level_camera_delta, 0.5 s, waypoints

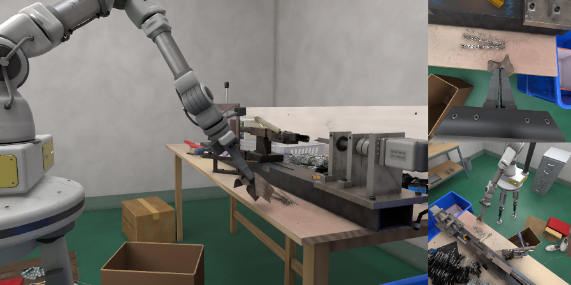R 92 181 832, 54 82 17, 31 0 -95, 3. Camera 1023, 0 11 99, 100 1 0

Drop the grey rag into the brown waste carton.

R348554618499473501498
